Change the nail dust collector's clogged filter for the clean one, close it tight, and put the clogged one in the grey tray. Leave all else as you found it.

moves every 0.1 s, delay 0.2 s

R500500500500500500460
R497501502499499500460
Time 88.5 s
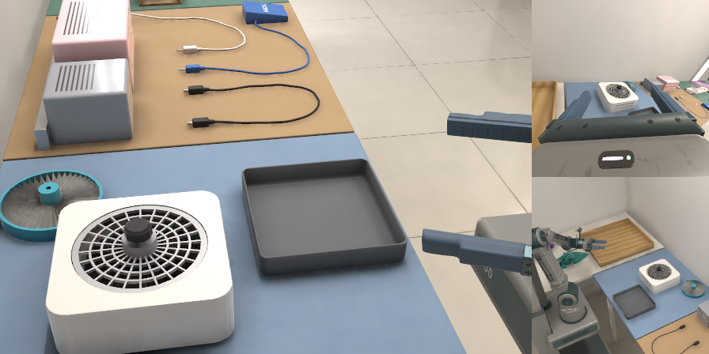C535 R534580366407511536530465589110e628518400

R491502504497499500460
R483504507495498500500
R476505510493497499500
R473506512492495499500
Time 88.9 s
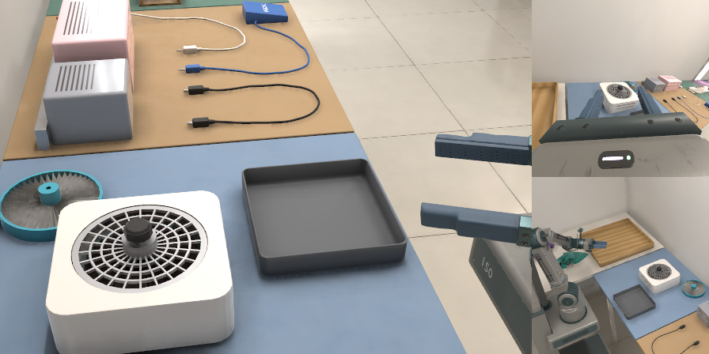C535 R532581366407512535530467590056e627518401

R472506512491495498500
R472507512491494497500
R471507511490494496500
R472507512490494495500
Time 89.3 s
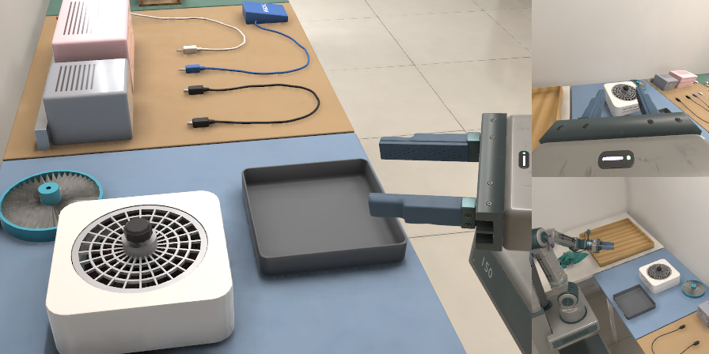C535 R521583371406518528524477595056e625517402

R472507512490494494500
R472507512490493493500
R472507511490492492500
R472508511490491490500
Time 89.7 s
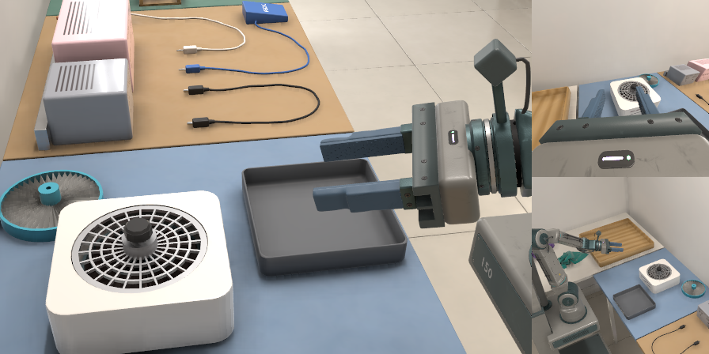C535 R510586376405528517514490598056e625517404

R472509511490491489500
R473508511491490487500
R473509510491490486500
R474509510492489484500
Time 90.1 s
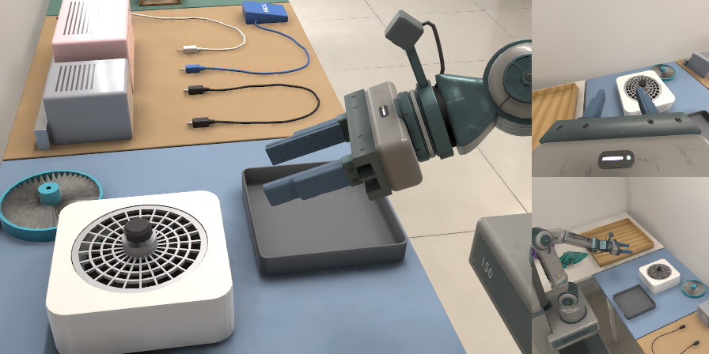C535 R498590380409542501502503600056e621516406

R475510510493487483500
R475509510495486482500
R476509510496484481500
R476509511499484480500
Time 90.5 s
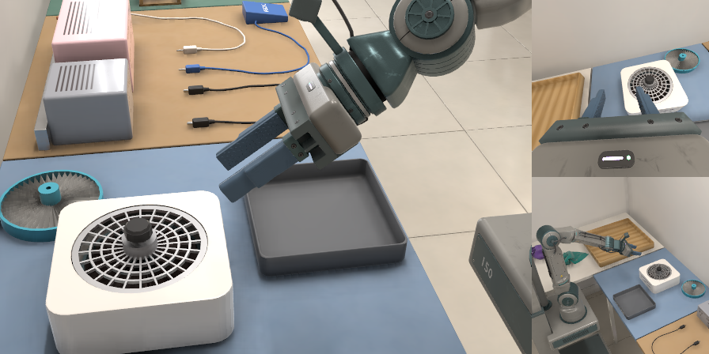C535 R488594384422560481488515598056e611515410

R477509511501484479500
R477510512506485478500
R478510514510487478500
R478510516514489479500
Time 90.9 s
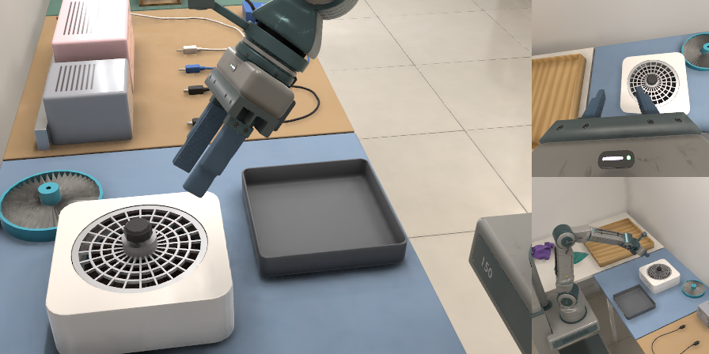C535 R478597388448578466472522593056e592516416

R478509517517492479500
R477509518519495479500
R476509518520500480500
R481513515516506484500e453527484
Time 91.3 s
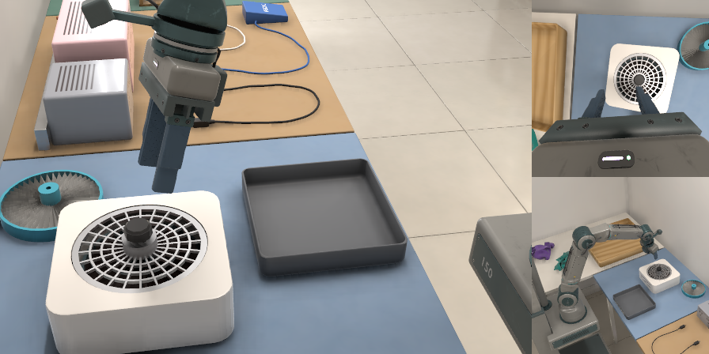C535 R469601394479595478464513592056e570522420

R488520509510512489500e470520473
R494523505505515493500e482514462
R497520502503513497500e491510462
R498513501501510499500e497506471
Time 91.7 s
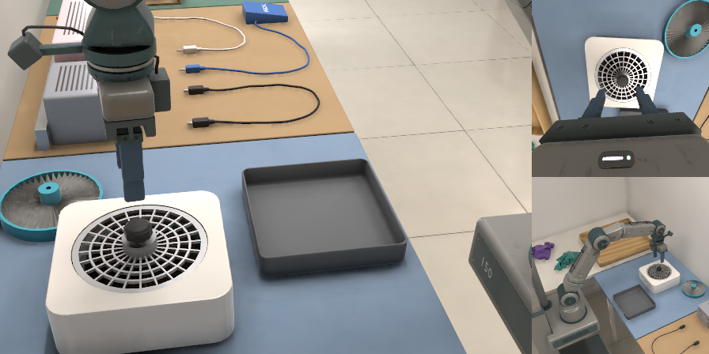C535 R463607400498600498475502597056e551532414

R500508501500507500500e500503483
R500504501500504501500e500501491
hold
hold
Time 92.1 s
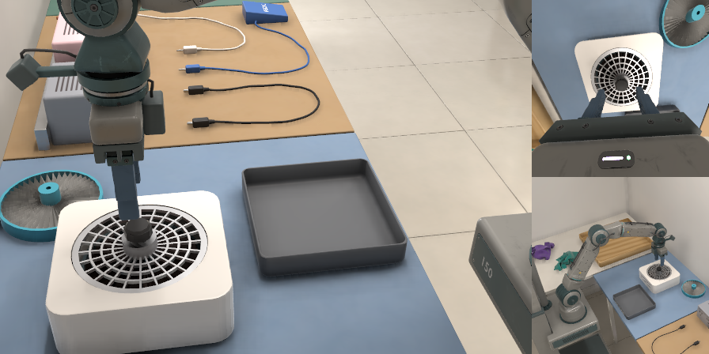C535 R462613400500600499488501599056e548535402

hold
hold
R501505500500506499500e499504486
R502510501500512499500e499508470
R502516500500518499500e497516455
